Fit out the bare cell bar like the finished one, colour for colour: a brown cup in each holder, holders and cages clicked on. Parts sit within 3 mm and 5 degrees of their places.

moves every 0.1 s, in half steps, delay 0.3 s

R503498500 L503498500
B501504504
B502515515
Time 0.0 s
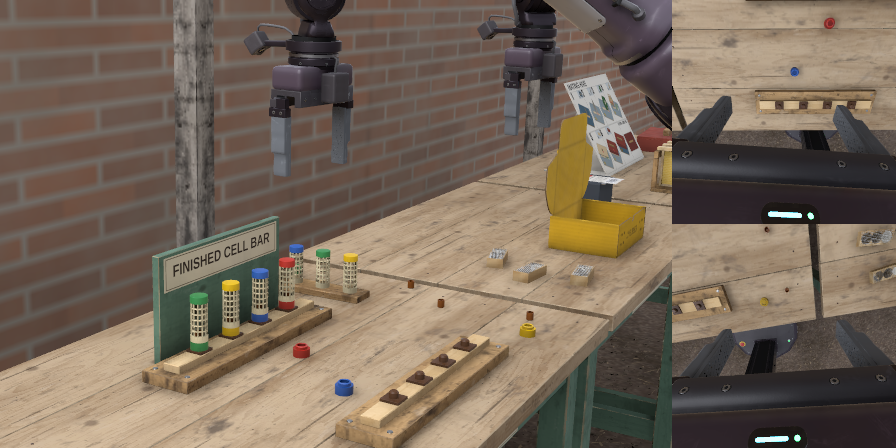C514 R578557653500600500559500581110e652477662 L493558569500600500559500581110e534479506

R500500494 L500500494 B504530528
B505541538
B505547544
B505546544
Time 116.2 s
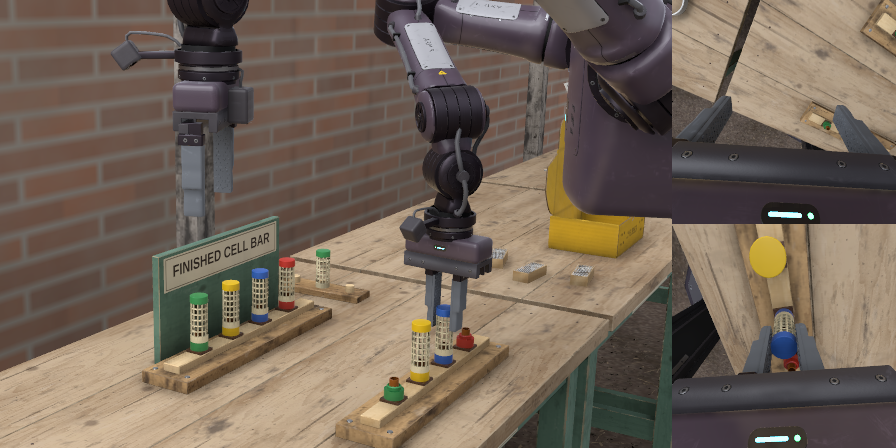C514 R539615580500600500418500557024e527510642 L466558515500600500514500599110e532479479

hold
R501498504
R503488503
R503474500
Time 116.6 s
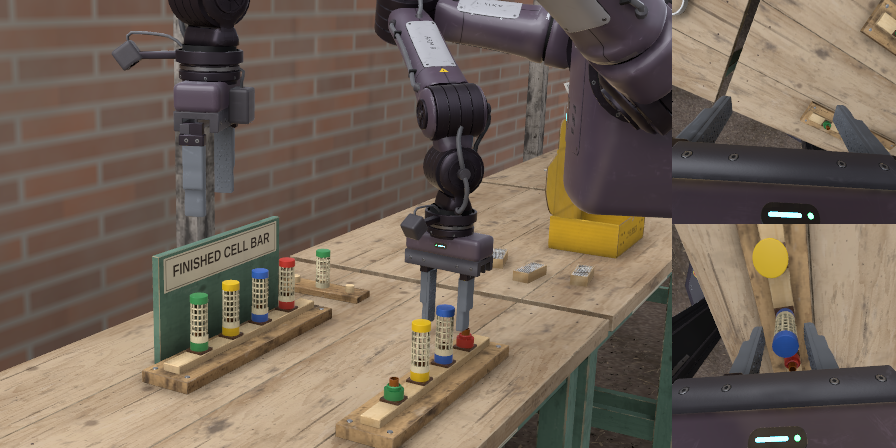C514 R539614579500600500418500557042e528510643 L467558514500600500514500599110e532479479

R503464500
R502460507
R488460530e519468541
R471464556e531466563
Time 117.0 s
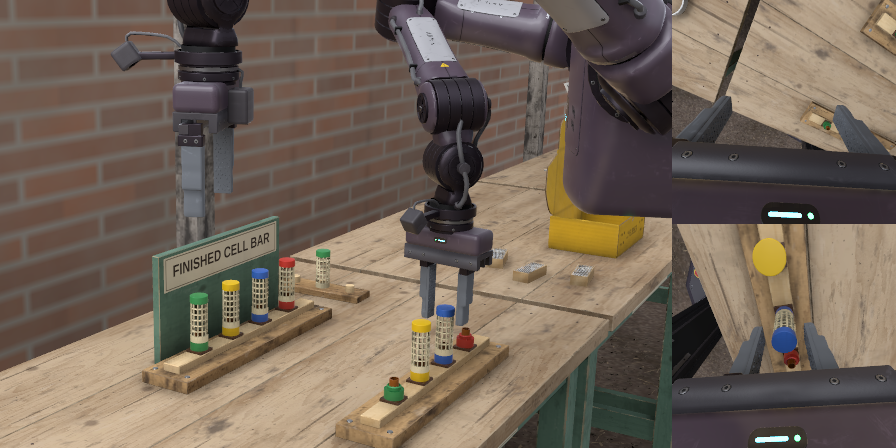C514 R539611579500600500418500557042e528508643 L467558515500600500514500599110e532479479

R457482576
R452500590
R449506593
R449508593
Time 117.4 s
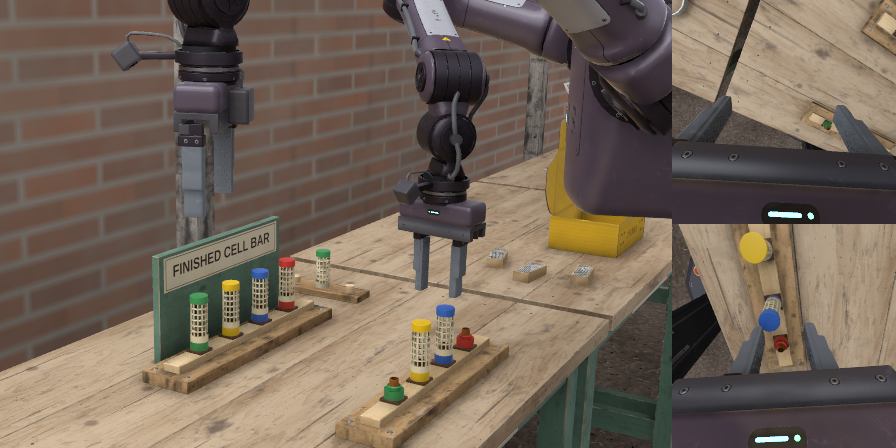C514 R536603585500600500418500557042e532501652 L467558514500600500514500599110e532479479

R450508591e543502556
R449508590e542500549
R448506591e539504543
R449508593e532506533
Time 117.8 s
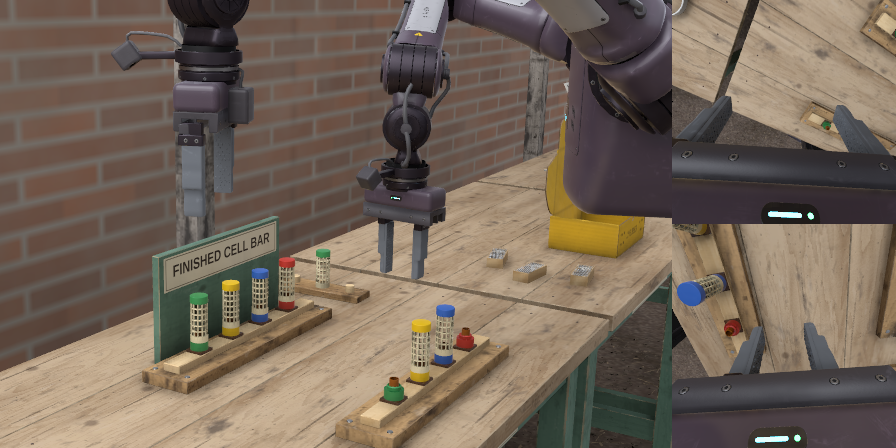C514 R524604605500600500418500557042e542502669 L467558515500600500514500599110e532479479

R448508591e526504525
R449508590
R449506590e517520520
R449506590e510524515
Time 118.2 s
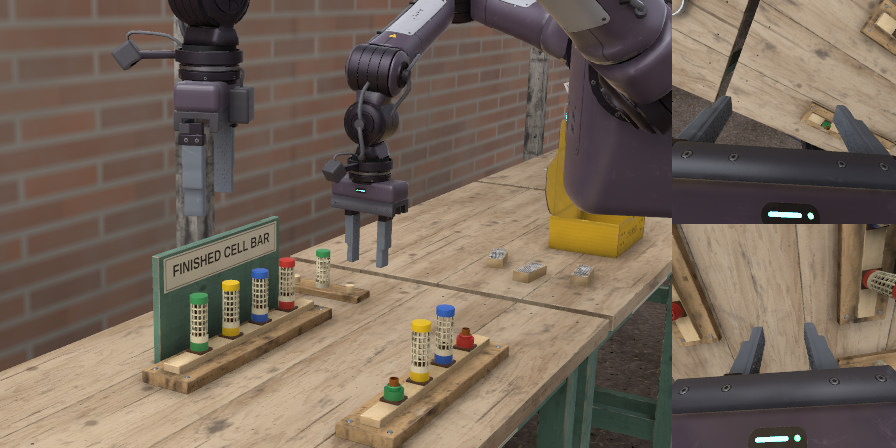C514 R512605626500600500418500557042e552502679 L467558515500600500514500599110e532479479

R449508590e499518504
R449508590e490512496
R448506588e490518496
R448508588
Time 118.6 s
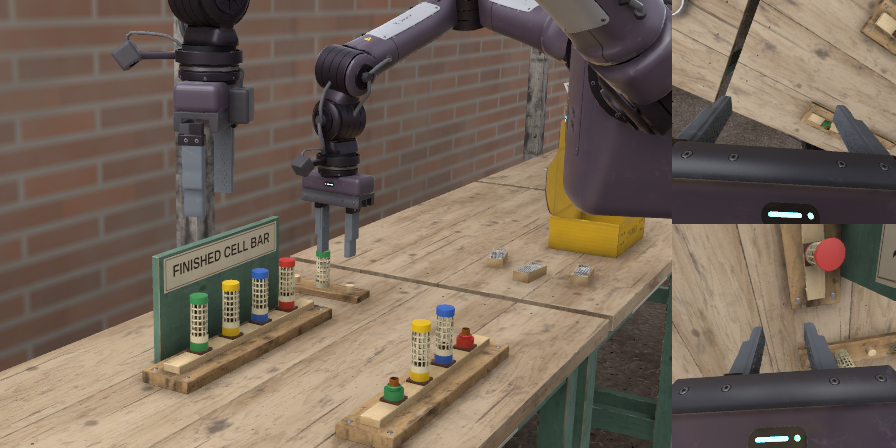C514 R500607646500600500418500557042e556506684 L467558515500600500514500599110e532479479

R450508588
R450506588
R452506584e461528471
R456504577
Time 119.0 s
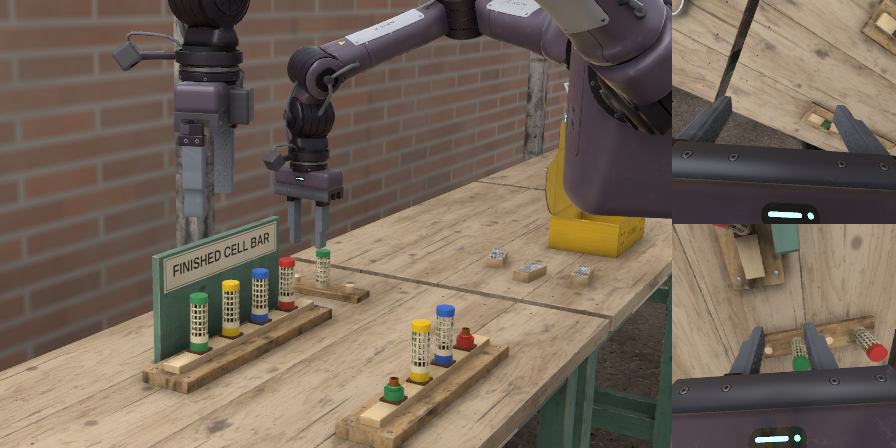C514 R488609667500600500418500557042e554509683 L467558515500600500514500599110e532479479

R464504566
R470502554
R478502537
R488500521e470534462
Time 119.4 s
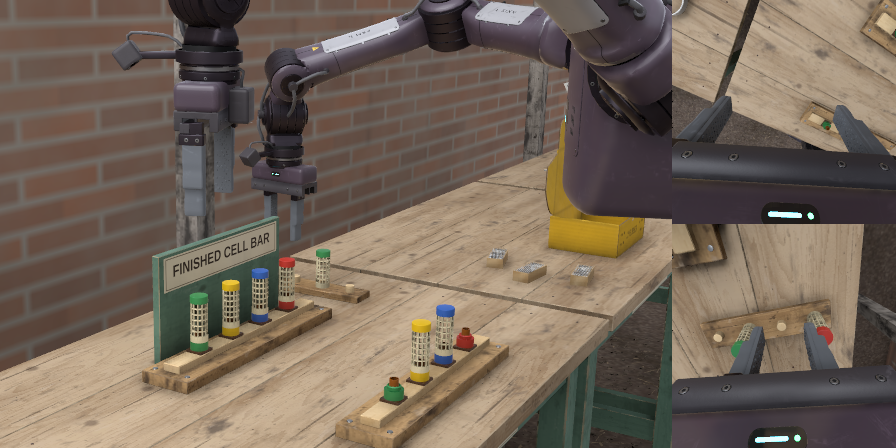C514 R477611686500600500418500557042e547514677 L467558515500600500514500599110e532479479

R497498509
R504498501
hold
hold
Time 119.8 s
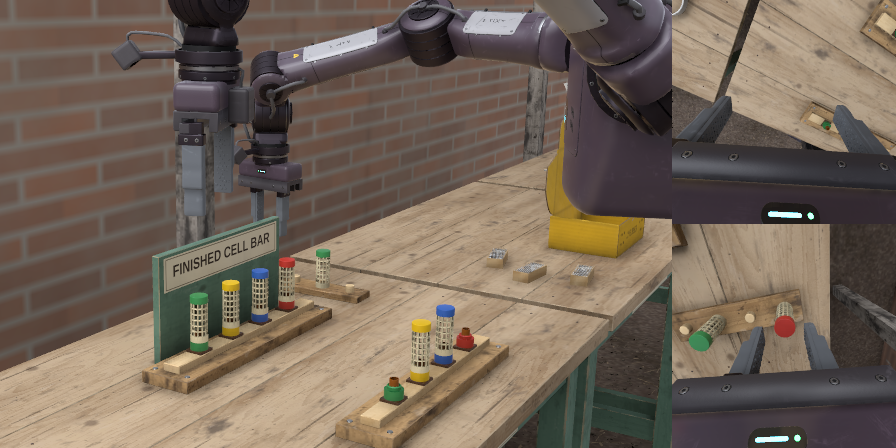C514 R471612695500600500417500556042e540520670 L467558515500600500514500599110e532479478

hold
hold
R506498497
R508498497
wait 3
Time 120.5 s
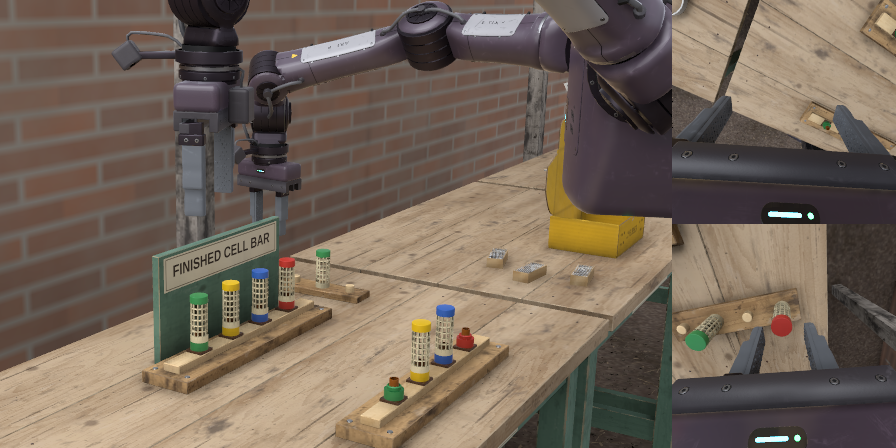C514 R471612695500600500418500557042e540520669 L467558515500600500514500599110e532479478

R506516497
R507534496
R506540497499500501500
R506538497
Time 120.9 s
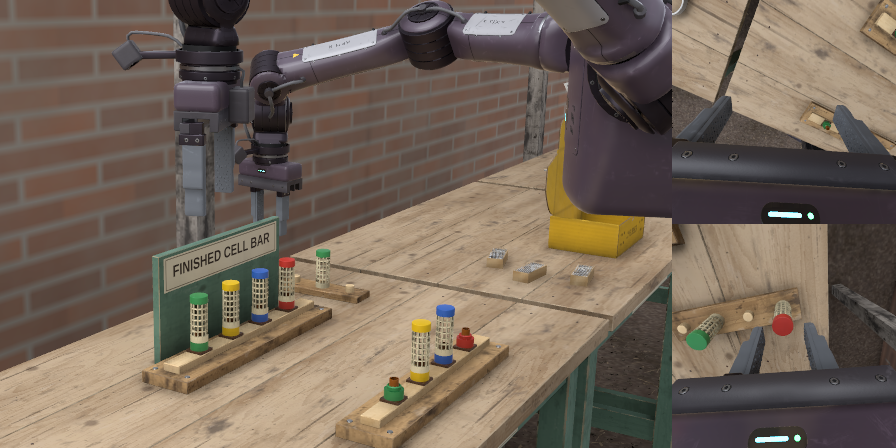C514 R471612695500600500418500557042e540520670 L467558515500600500514500599110e532479478

R506530497500500500500
R506518497
R506506497
R506500497
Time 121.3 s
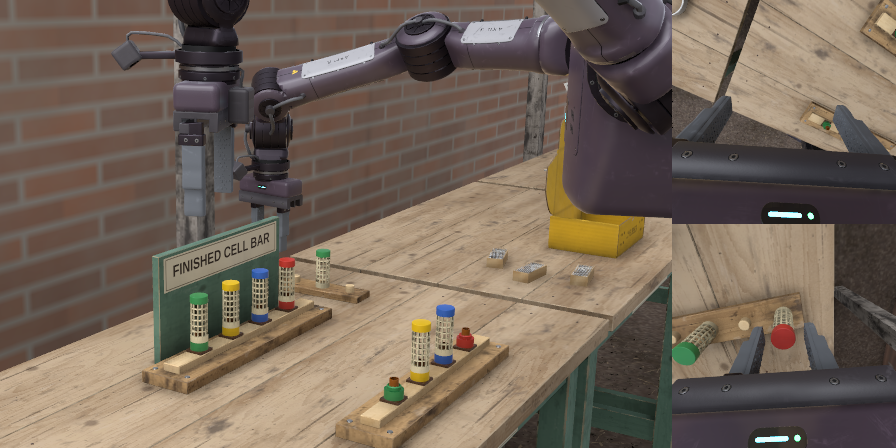C514 R472621695500600500418500557042e539525669 L467558515500600500514500599110e532479478

R506498497500500500460
R506498497500500500460
R506498497500500500460
hold
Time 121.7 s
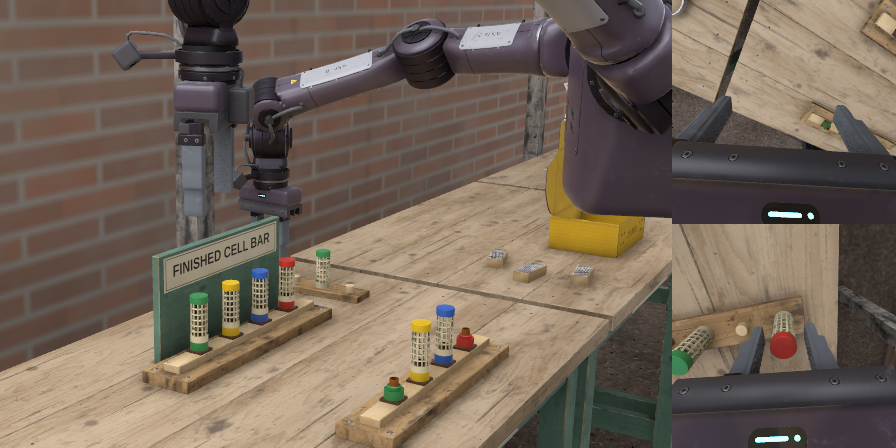C514 R472623695500600500418500557042e538528667 L467558515500600500514500599110e532479478

hold
R507498498500500500469
hold
hold
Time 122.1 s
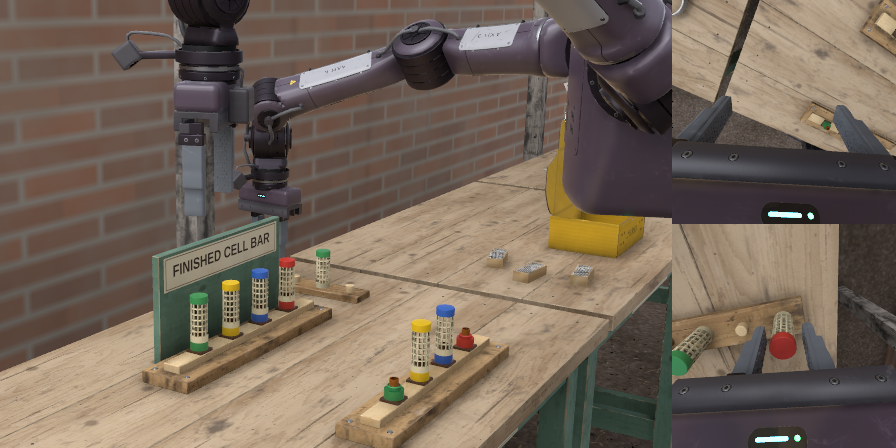C514 R471623695500600500418500557031e538528667 L467558515500600500514500599110e532479478

R506494497
R506478497
R510460493
R525452474
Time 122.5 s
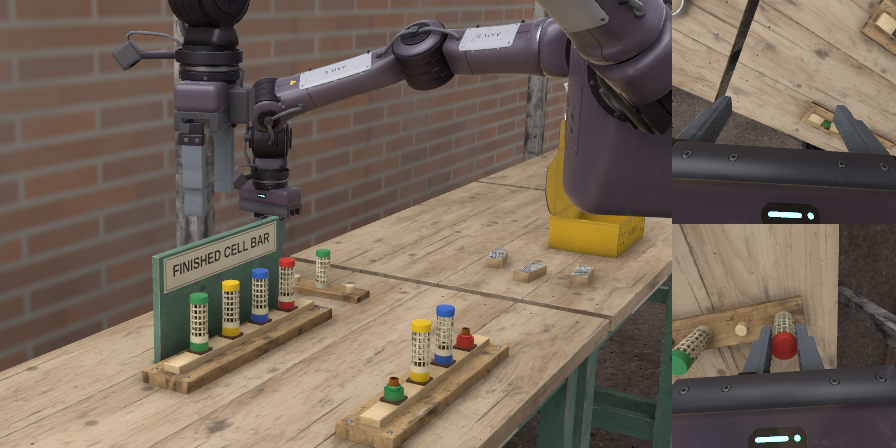C514 R472623695500600500418500557024e538528667 L467558515500600500514500599110e532479478

R543452453
R558462434
R568476418
R569486411
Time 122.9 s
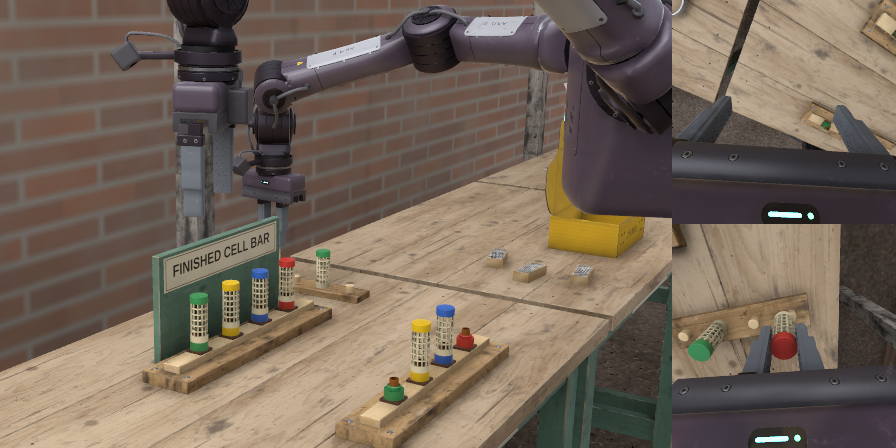C514 R473617693500600500418500557024e542522673 L466558515500600500514500599110e532479478

R568488410
R568490410
R571490410
R571488410e514494508
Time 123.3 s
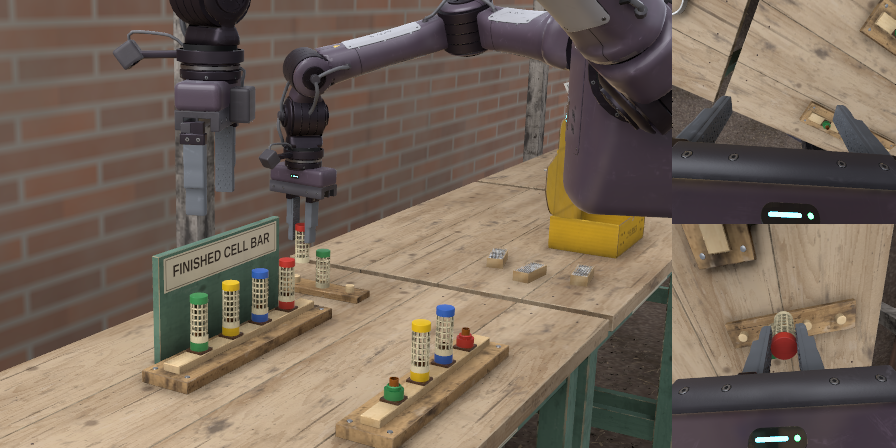C514 R489610674499600500418499557024e557516686 L467558515500600500514500599110e532479478

R569488411e504488501
R569488414e500488497
R569490414
R568488413e484490490
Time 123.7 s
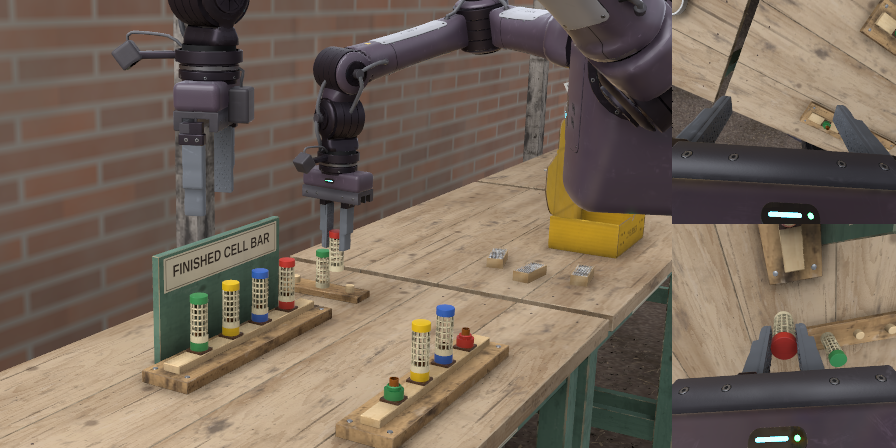C514 R503608655499600500418500557024e564516690 L467558515500600500514500599110e532478478

R568488413e471480481
R571490413e467484479
R569488414e461490474
R568488413e448476458
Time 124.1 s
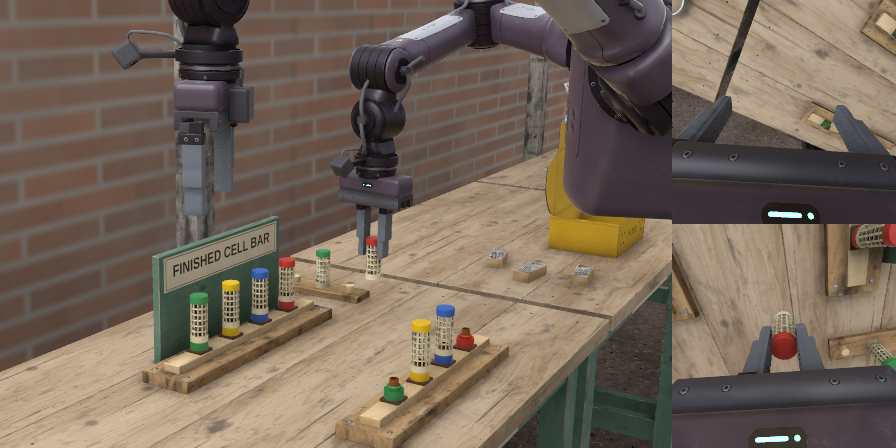C514 R518606635500600500418500557024e563513690 L467558515500600500514500599110e532479479

R568488413e441472449
R565490418e441484443
R561490426
R554490436
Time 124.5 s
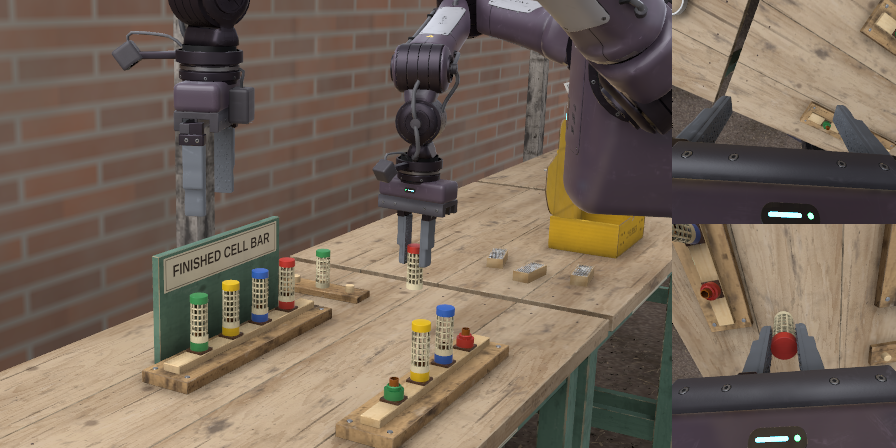C514 R533603616500600500418500557024e555509683 L467558515500600500514500599110e532479479

R543492447
R532496464
R522496477
R511498489
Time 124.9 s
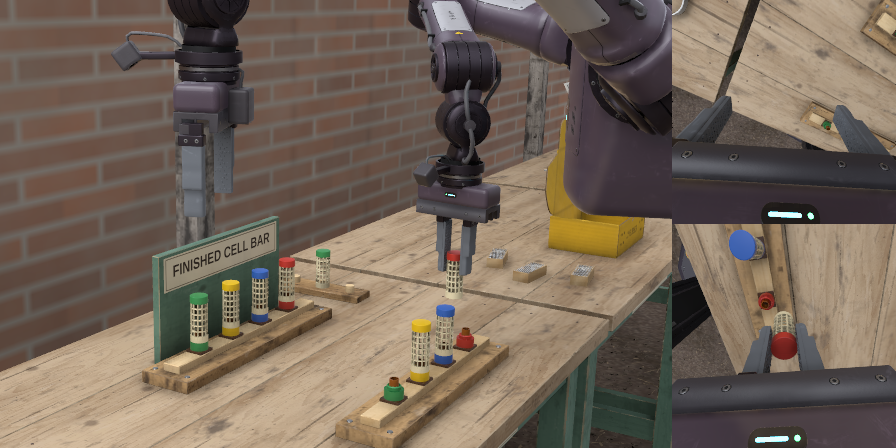C514 R545601600500600500418500557024e542506670 L467558515500600500514500599110e532479479

hold
hold
hold
hold
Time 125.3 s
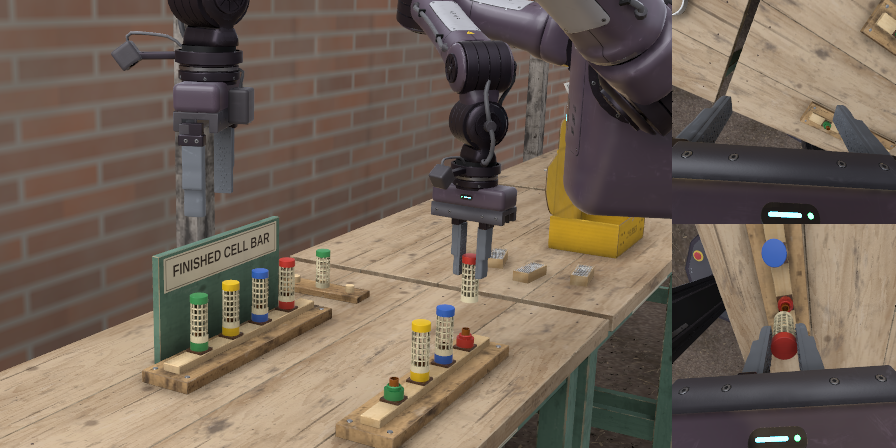C514 R549601596500600500418500557024e537506663 L467558515500600500514500599110e532479479

hold
R501498501
R500500503
R500500503
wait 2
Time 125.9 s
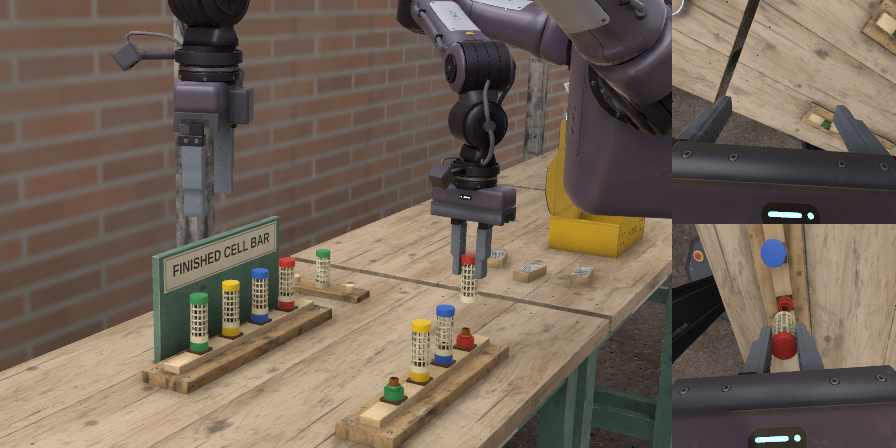C514 R549601596500600500418500557024e537506664 L467558515500600500514500599110e532479479

R500510500
R500524500
R503534500
R503536500
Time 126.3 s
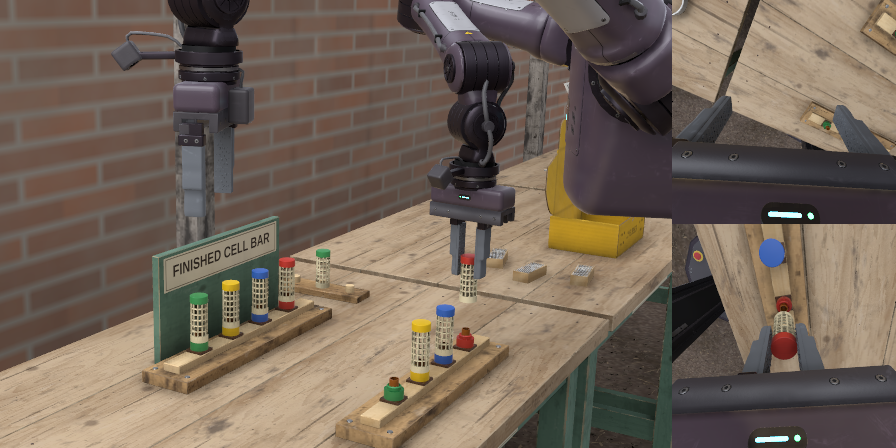C514 R549601596500600499418500557024e537506664 L467558515500600500514500599110e532479479

R501532499e493518490
R503526500
R503518500
R503514500
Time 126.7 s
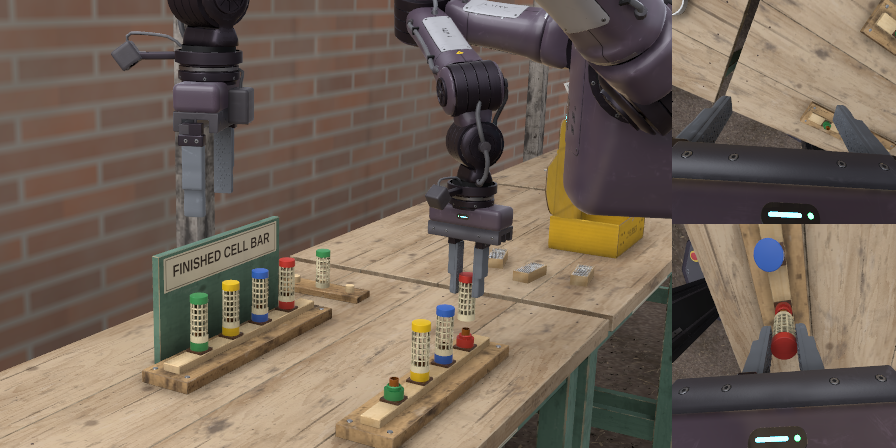C514 R548609596500600500418501557024e536511663 L467558515500600500514500599110e532479479

R501512501
R501514501
R501516501
R503518500
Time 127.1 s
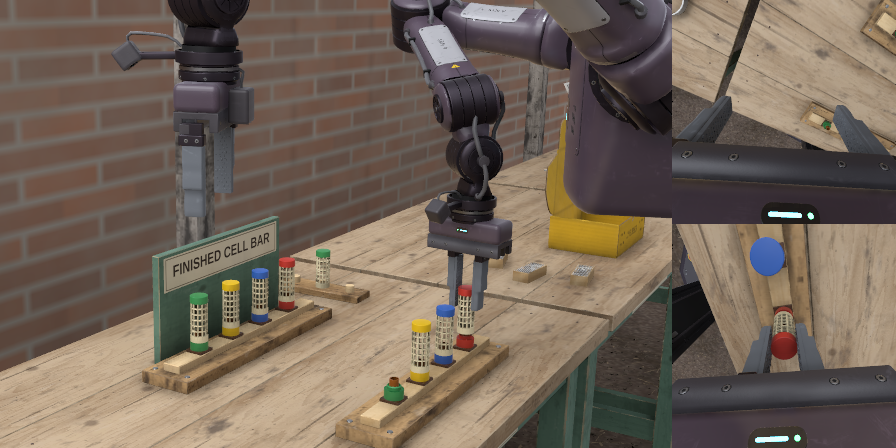C514 R548613596500600500418500557024e535514662 L467558515500600500514500599110e532479479

R503524500
R501528501
R501528501
hold
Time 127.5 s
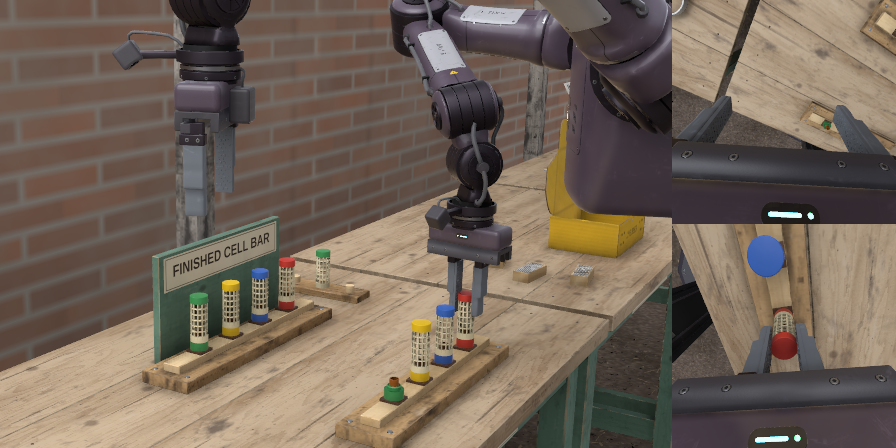C514 R548615596500600500418500557024e534515661 L467558515500600500514500599110e532479479

hold
hold
R501516501
R501506501
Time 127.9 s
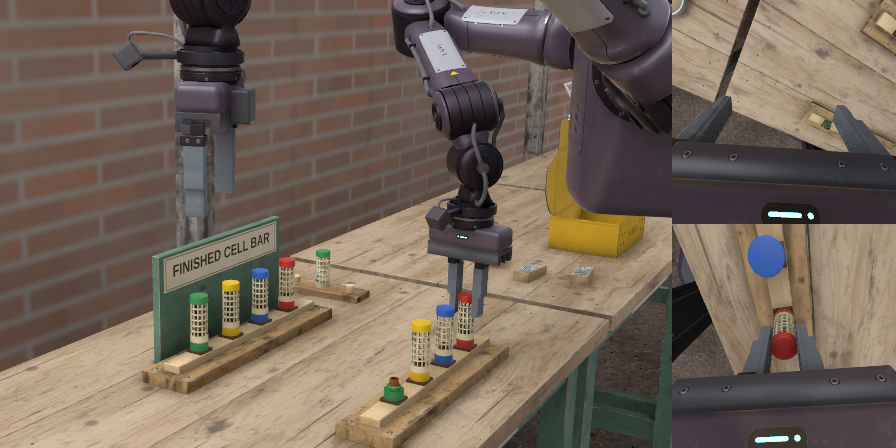C514 R549615596500600500418500557024e534516661 L467558515500600500514500599110e532479479

R501498501
R501494501
R501492501
hold
hold
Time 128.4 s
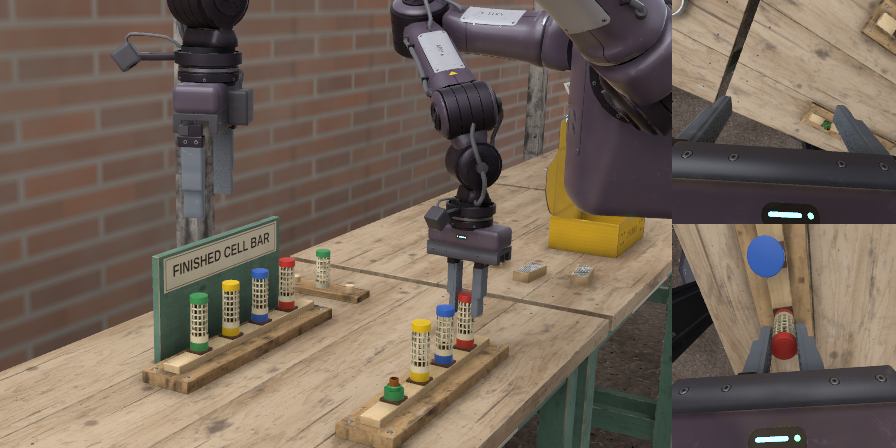C514 R549615596501600500418501557024e535516662 L466558515500600500514500599110e532479479

R501492501501500501500
hold
hold
R501492501501500501518
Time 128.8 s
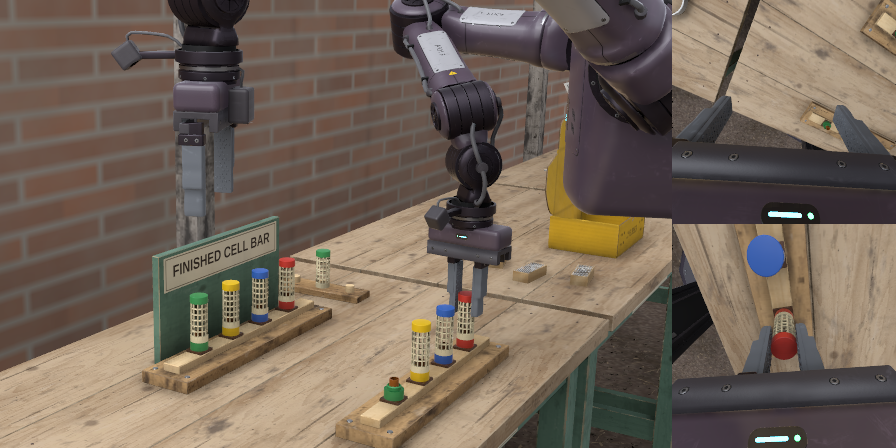C514 R549615596500600499418501557024e535516662 L467558515500600500514500599110e532479479

hold
hold
hold
hold
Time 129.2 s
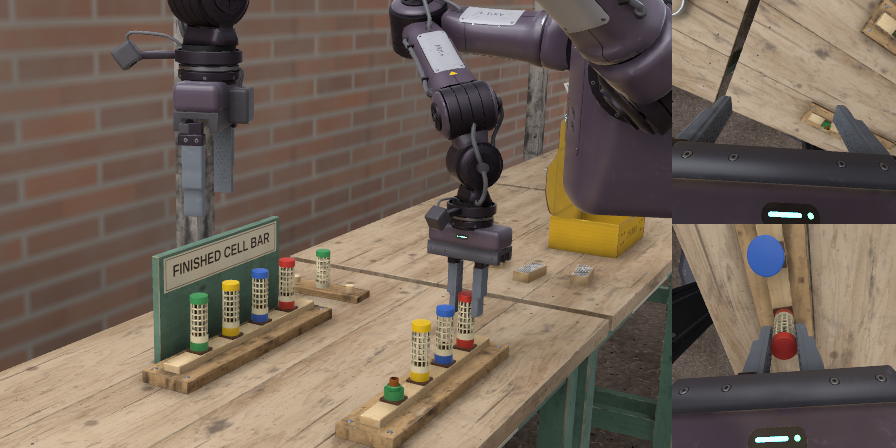C514 R549615596500600500418500557024e534516661 L467558515500600500514500599110e532479479

hold
R503500500
R503488500
R503476500
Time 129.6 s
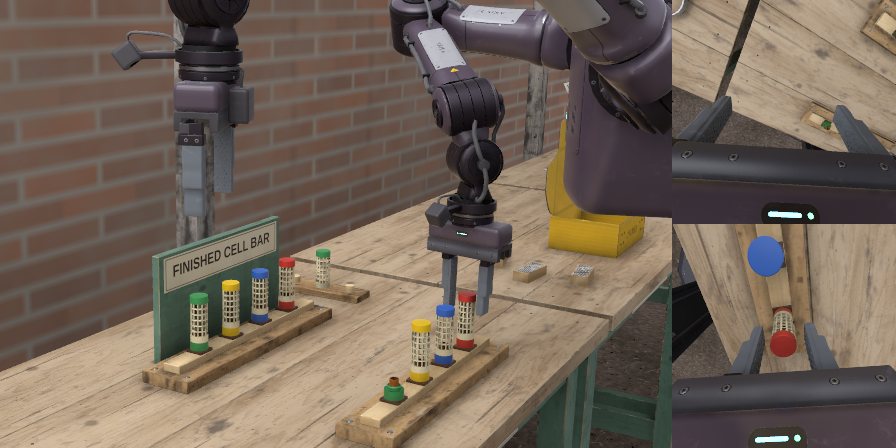C514 R548614596500600500418500557042e535515661 L467558515500600500514500599110e532479479

R503464500e506470506
R502458507
R485460530
R468468556
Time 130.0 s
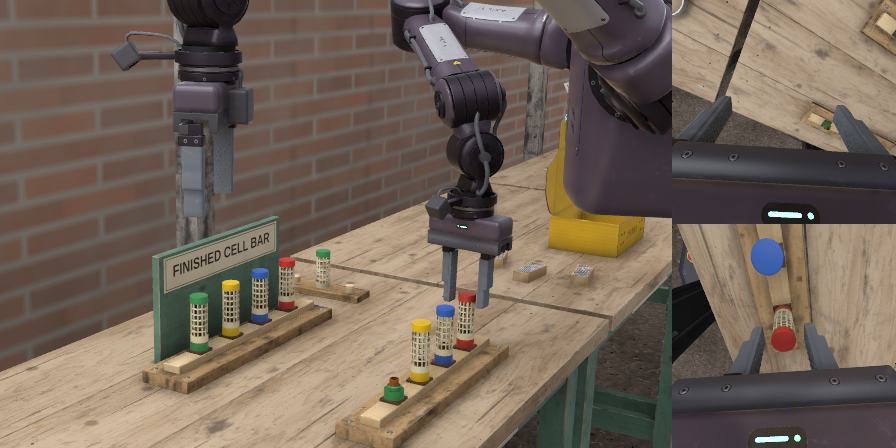C514 R548610596500600500418500557042e535513661 L467558515500600500514500599110e532479479

R457484578
R450502591
R445510594
R446510593e567506551
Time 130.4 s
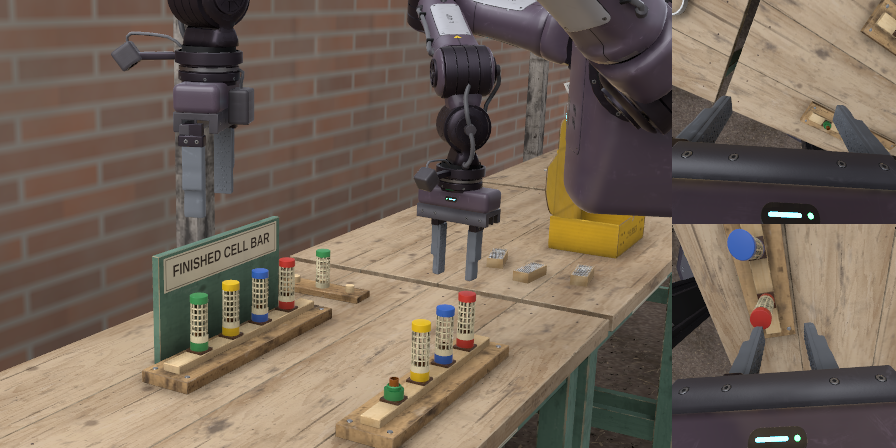C514 R543602604500600500418500557042e542507670 L467558514500600500514500599110e532479479

R446510593e560504542
R446510590
R448510591
R446512593
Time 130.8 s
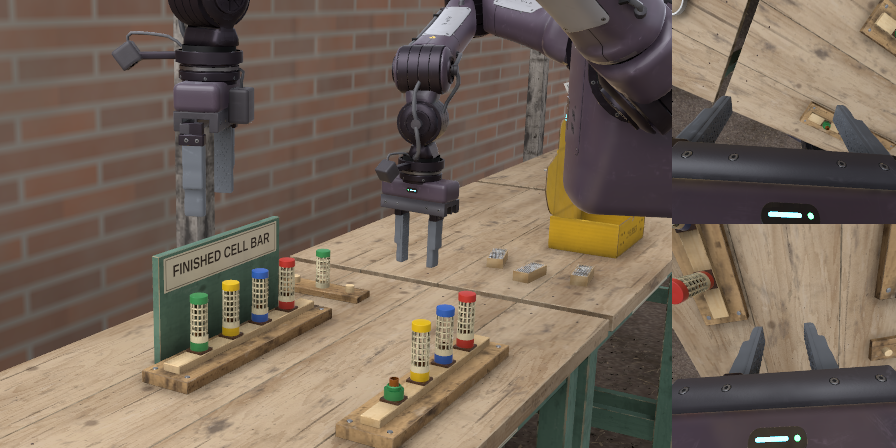C514 R533604623500600500418500557042e558508686 L467558515500600500514500599110e532479479

R445510591
R445510591
R446510590e500496500
R448510588
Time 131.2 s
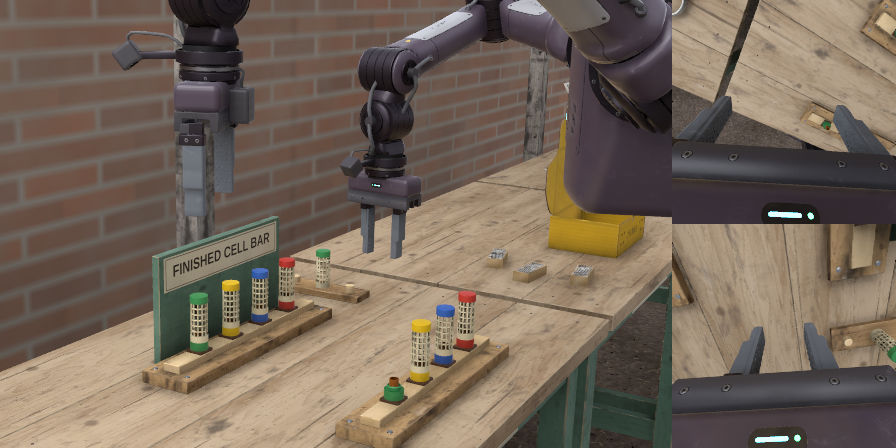C514 R519607646500600500418500557042e569511692 L467558515500600500514500599110e532479479

R448508586
R454508578
R460506567
R468504553
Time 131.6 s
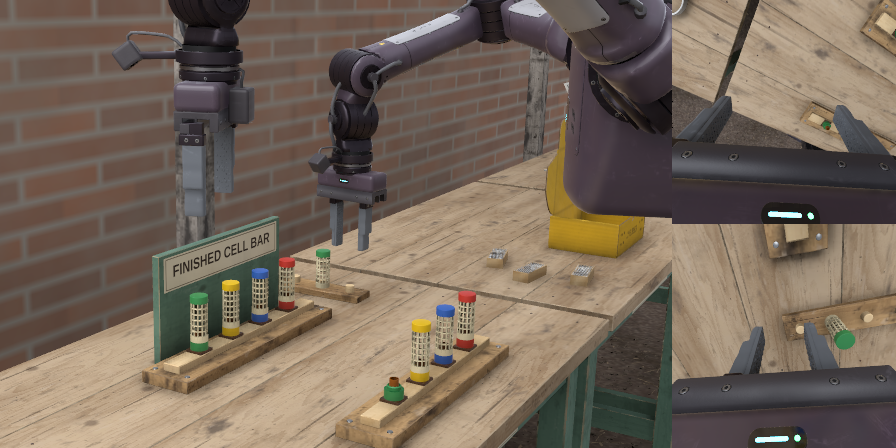C514 R506610666500600500418500557042e570511692 L467558515500600500514500599110e532479479

R479504536
R489500523
R496498510
hold
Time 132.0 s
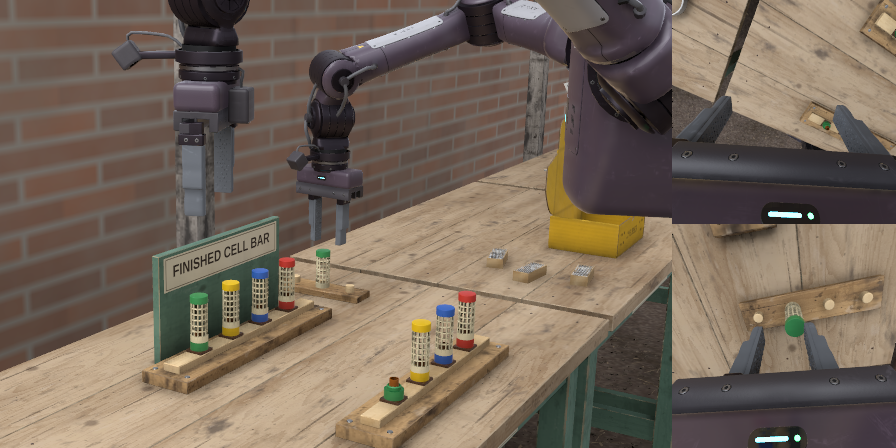C514 R498612680500600500418500557042e566512691 L467558515500600500514500599110e532479479

hold
R501498499
hold
R503508497
R501526496
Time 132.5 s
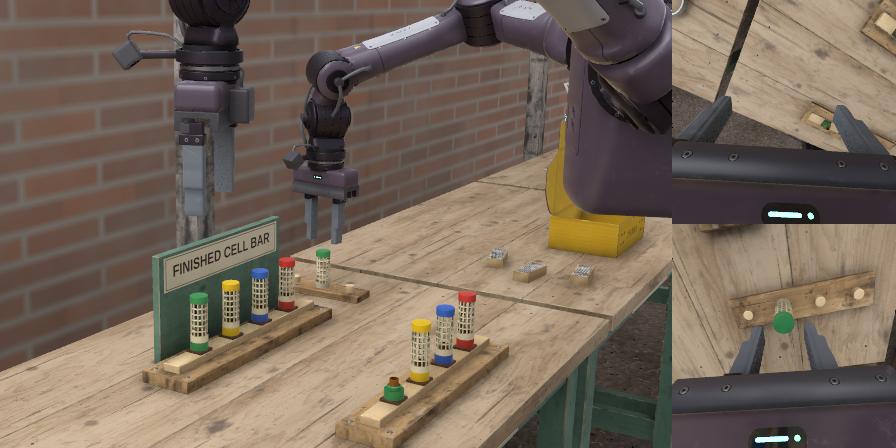C514 R496612682500600500418500557042e565512690 L467558515500600500514500599110e532479478

R500536497
R500538497
R501534499
R504524499
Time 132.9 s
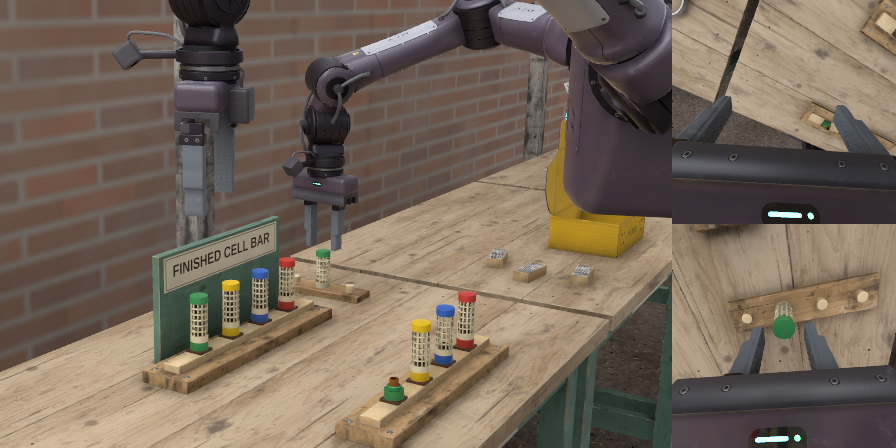C514 R496616682500600500418500557042e564513690 L467558515500600500514500599110e532479479

R501514499
hold
hold
R503496500500500500460
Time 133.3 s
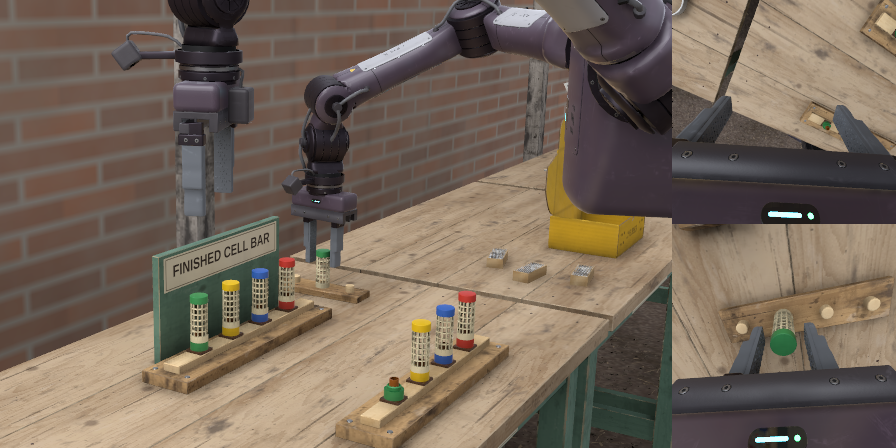C514 R496623682500600500418500557042e562517689 L467558515500600500514500599110e532479479

R503498500500500500460
R501498499500500500460
R503498497
hold
R503498500500500500466
hold
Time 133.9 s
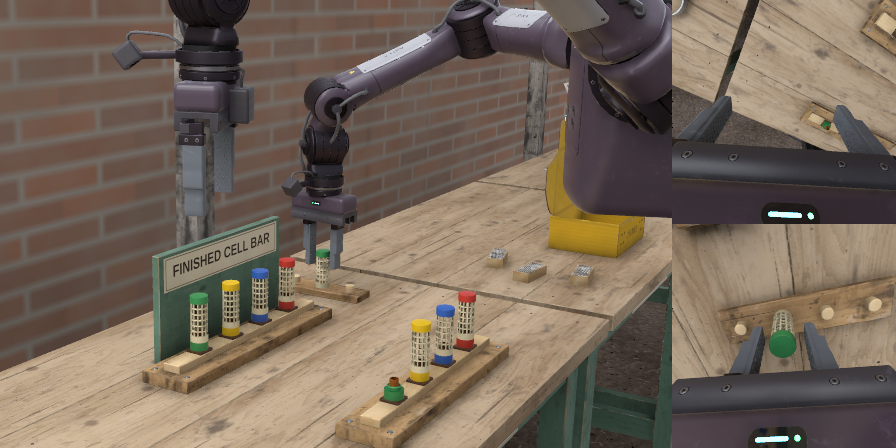C514 R496623682500600500418500557042e561517689 L467558515500600500514500599110e532479479

hold
R503494497
R503478497
R503460494
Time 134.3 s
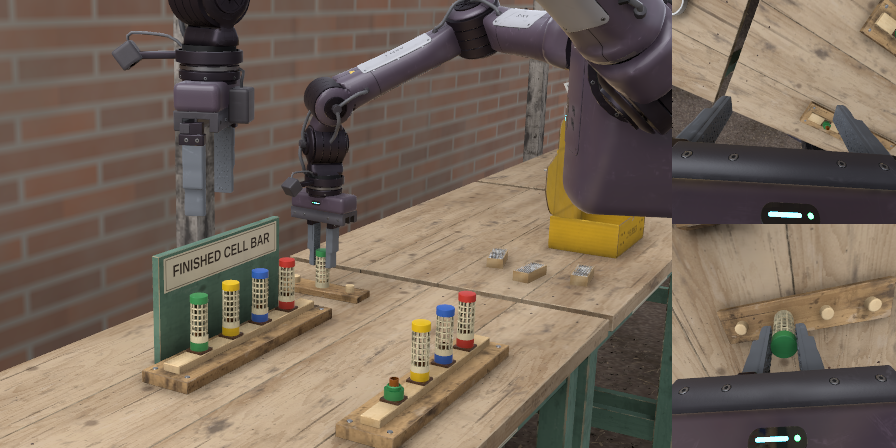C514 R496623682500600500418500557024e561517689 L467558515500600500514500599110e532479479

R508452469
R513452438
R517466413
R520480399
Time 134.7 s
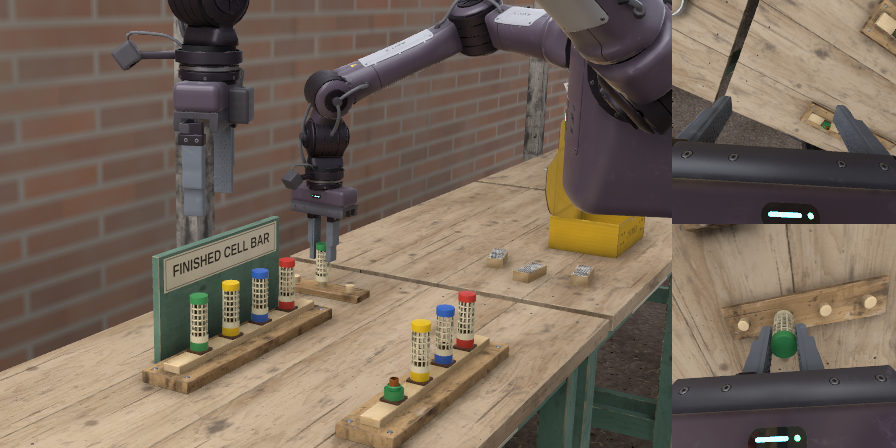C514 R496619682500600500418500557024e563516689 L467558515500600500514500599110e532479479

R521488392
R521488392
R521488392
R521490392e456492468
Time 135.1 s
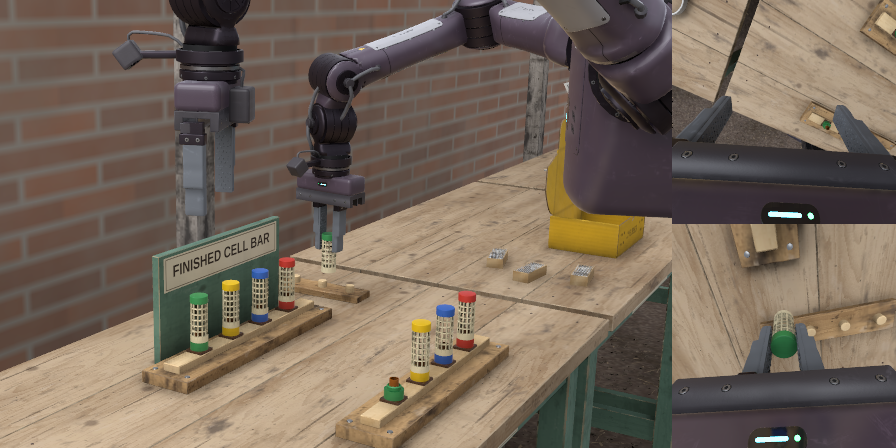C514 R499612664500600500418500557024e563513689 L467558515500600500514500599110e532479479

R522490394
R522488394
R520488394
R520490394e444484443
